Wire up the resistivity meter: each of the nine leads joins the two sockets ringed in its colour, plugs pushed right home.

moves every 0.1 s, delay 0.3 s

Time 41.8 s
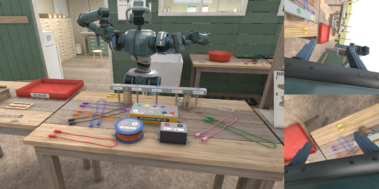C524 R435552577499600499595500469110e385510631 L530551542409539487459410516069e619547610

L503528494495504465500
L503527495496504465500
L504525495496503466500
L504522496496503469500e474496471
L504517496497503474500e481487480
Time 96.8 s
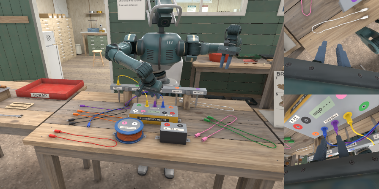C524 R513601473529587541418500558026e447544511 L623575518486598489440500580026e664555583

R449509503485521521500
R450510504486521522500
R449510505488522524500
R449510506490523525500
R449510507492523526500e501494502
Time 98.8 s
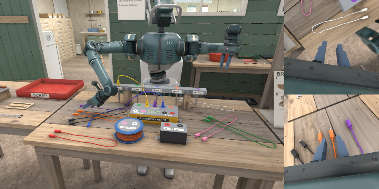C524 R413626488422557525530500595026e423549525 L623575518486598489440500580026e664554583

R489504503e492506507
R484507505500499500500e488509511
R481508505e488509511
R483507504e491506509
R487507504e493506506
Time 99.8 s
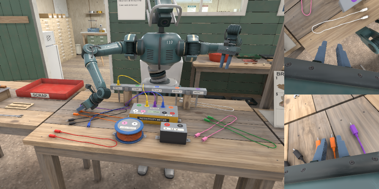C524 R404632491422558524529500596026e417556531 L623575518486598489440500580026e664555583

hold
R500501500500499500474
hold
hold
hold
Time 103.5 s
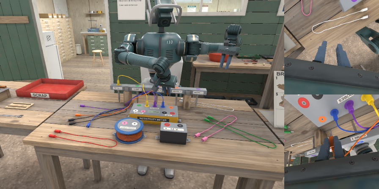C524 R538602478523582553408500539012e476556505 L623575518486598489440500580026e664554583

R500510499
R500504500
hold
hold
hold
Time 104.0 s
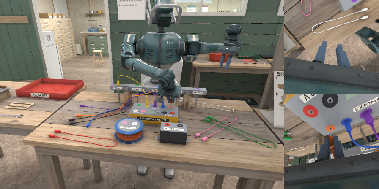C524 R541612478523582553408500540012e480561506 L623575518486598489440500580026e664554583

hold
R500501499
R499503499
R499505500
R499506500
R500506500
R500506500
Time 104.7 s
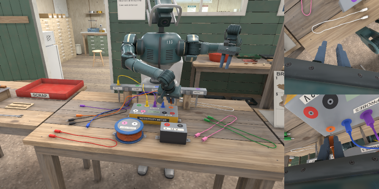C524 R541613477523582553408500540012e480562506 L623575518486598489440500580026e664554583

R500506501
R500506500
R500506500
R500506499
R500507499
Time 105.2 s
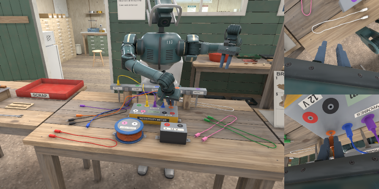C524 R540616478523582553408500540012e480564506 L623575518486598489440500580026e664554583

R500508499
R500508500
R500510500
R500512500
R500511500
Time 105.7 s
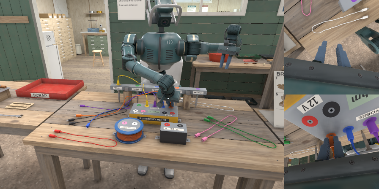C524 R540618478523581553408500540012e481565506 L623575518486598489440500580026e664554583

R500510500
hold
hold
R500505500
R500500499
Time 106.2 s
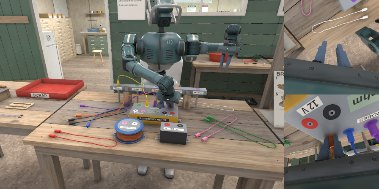C524 R540619478523581553408500540012e481565507 L623575518486598489440500580026e664554583

R500499499
hold
hold
hold
R500499499500500500514
hold
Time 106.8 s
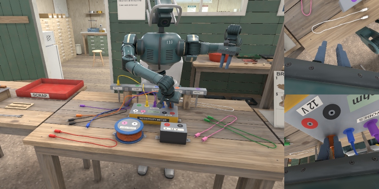C524 R540619478523582553408500540012e481565506 L623575518486598489440500580026e664554583

hold
hold
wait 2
R499493499 L498504494
R497484497499500500500 L495509487500501500500
R492470492498503501500 L490517475498507503500
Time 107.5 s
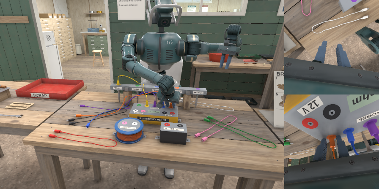C524 R540619477523582553408500540026e481565506 L623575518486598489440500580026e664554583

R486460490497507502500 L486524465496513506500
R475456491494512503500 L484527460495520510500
R465460494492516505500 L482527460494525513500
R456467497491519506500 L482526462494528515500
R452474499491521507500 L483524465495529516500
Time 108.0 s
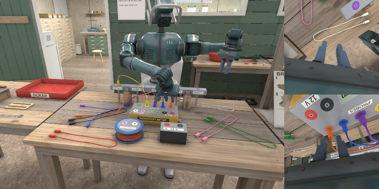C524 R536605474525584548411500546026e470555506 L618584506479597489451500587026e665553573

R450480501491523509500 L484523467497530516500
R449484503492523510500 L484523468499530517500
R448487504493524511500 L485523469501530517500
R446488504494524512500 L486523470503530516500
R445489504494524513500 L486524470504530515500
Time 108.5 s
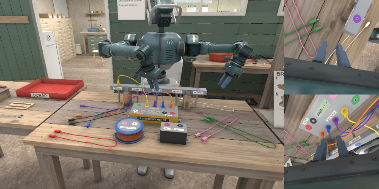C524 R511589473526594521435501576026e440543514 L609597487449586502503499600026e664553553

R447490505496524513500 L487525470505528514500
R453491506497521512500e481485522 L489524472506523511500e458516439
R458493506498517511500 L490523475506519508500
R460493505499516510500 L492521477504517506500
R459493506500516509500 L492523481503512505500
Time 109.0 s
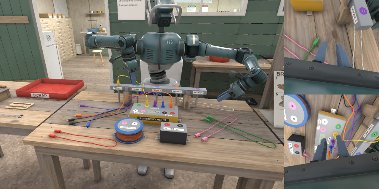C524 R483583475510600502475500597026e423534528 L602610471438567540554500584026e648562518

R458493506500515509500 L492524483502507503500
R454493508501515509500 L494523488502504501500
R448492508501515509500 L495518494
R447492509501513508500 L498512499
R452492509501508505500 L500506500499500499500
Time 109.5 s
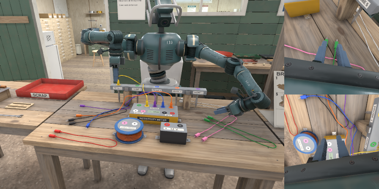C524 R460579478492600500505500600026e416532538 L597622460443557559572501569026e622572499

R462494507e489501517
R474496504e493499512
R486498502 L500500500500500500500
hold
hold
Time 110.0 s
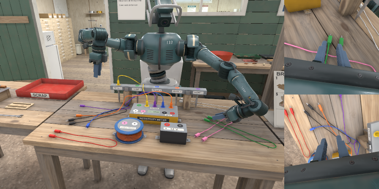C524 R435575482484599504520500598026e409532547 L596627459444557560573500569026e619573498

hold
L496502502
R500500500 L491505506
L487508510
L486509512
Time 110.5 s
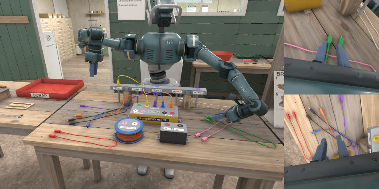C524 R433575483483599504520500598026e409532548 L596627459444557560573500569026e620573499

L488509511
L491508509
L494508506
L497509503
L499508501
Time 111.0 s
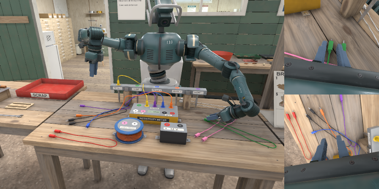C524 R433575483483599504520500598026e409532548 L589631465444558560573500569026e627574503

L499507501
hold
L500502500
L500501500500500500474
hold
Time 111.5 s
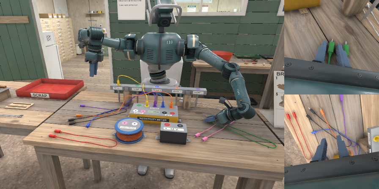C524 R433575483483599504520500598026e409532548 L588635466444557560573500569026e627576503

hold
hold
hold
hold
L499494500
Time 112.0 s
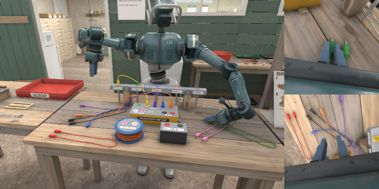C524 R433575483483599503520500598026e409532548 L588635466444557560573500569012e626576503

L497484499500499499500
L488470498498495498500
L479460497496490496500
L470459496493483492500
L464463494491477488500e527471516
L461468493492473486500e520470513
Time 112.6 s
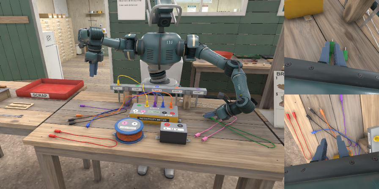C524 R433575483483599504520500598026e409532548 L583624465442561554568500574012e634570506

L461473493493472484500e510476507
L462476494494471482500e501477499
L463478494495470482500e492474492
L465482495498469482500e482472485
L466482495500468481500
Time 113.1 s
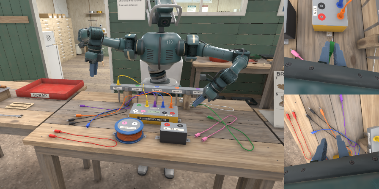C524 R433575483483599503520500598026e409532548 L563607462446583515525499597012e642555511

L467484497503468480500
L468484498505469480500
L468486499507469481500
L466486501508468482500
L465488503510468484500
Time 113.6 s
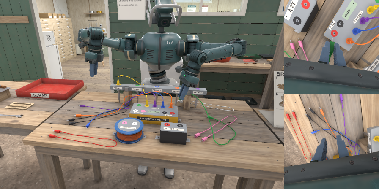C524 R433575483483599504520500598026e409532548 L545598460477597493469499595012e624540499

L464488503512469485500
L462489505514469486500
L460491507515470488500
L460495508514472491500
L461497509514474493500
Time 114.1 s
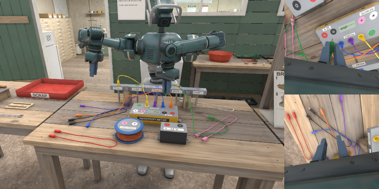C524 R433575483483599503520500598026e409532548 L525591461507599510421500562012e587533492

L465501510513478495500
L470506511511482498500
L474509511509484499500
L476512512509484499500
L478523520511482499500
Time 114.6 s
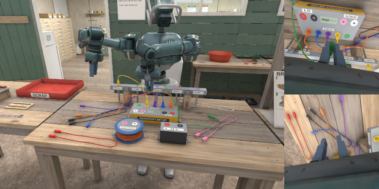C524 R433575483483599503520500598026e409532548 L506590467508592539402500521012e556542497

L481534526512481499500
L490537526509485500500
L496536525505492501500
L500527519
L501518512
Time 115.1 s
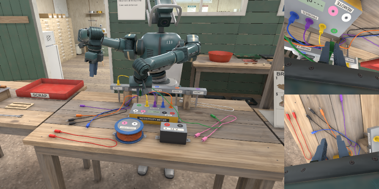C524 R433575483483599504520500598026e409532548 L495604478495583556400501491012e555553496

L501508505
L500503502
hold
hold
hold
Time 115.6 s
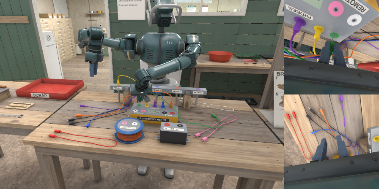C524 R433575483483599503520500598026e409532548 L495613484493582557401500488012e561557494

L499501501
L498503502
L497505502
L497505501
L499505501
L500505500
L500506500
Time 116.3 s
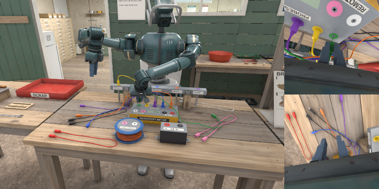C524 R433575483483599504520500598026e409532548 L494614484493582557401500488012e560558494

L500506500
L500506500
L500506500
L500507500
L500508500
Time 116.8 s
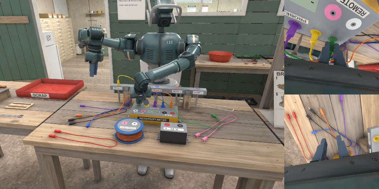C524 R433575483483599503520500598026e409532548 L494617485493582557401500488012e560559494

L500508500
L500510500
L500511500
L500510500
hold
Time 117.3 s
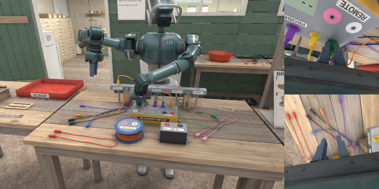C524 R433575483483599503520500598026e409532548 L494619485493582557401500488012e559561495

hold
L500505500
L500500500
L500499500
hold
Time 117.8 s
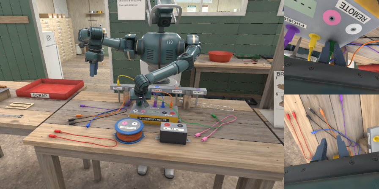C524 R433575483483599503520500598026e409532548 L494619484493582557401500488012e559561495

hold
hold
L500499500500500500514
hold
hold
hold
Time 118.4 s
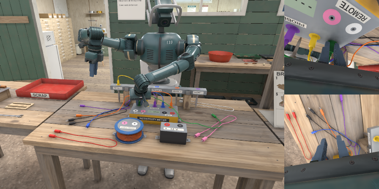C524 R433575483483599504520500598026e409532548 L494619485493582557401500488012e559561495

hold
hold
R499507497 L501493498
R498515494500497501500 L502484496500501500500
R496525490500487505500 L505469492498506500500
R494530487500476509500 L509458489495512500500
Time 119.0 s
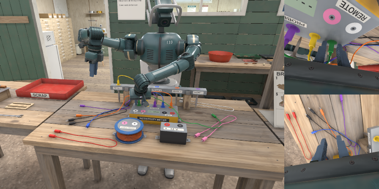C524 R433575483483599503520500598026e409533548 L494619485493582557401500488026e560560495

R494532486500469511500 L517453486492520500500e496466502
R494530486499466512500 L526456485490526501500e505464500
R494528486496464512500 L534463485489529502500e519465497
R495526487494464511500 L540471486489531503500
R497524486493464511500e491509513 L542478487489532505500
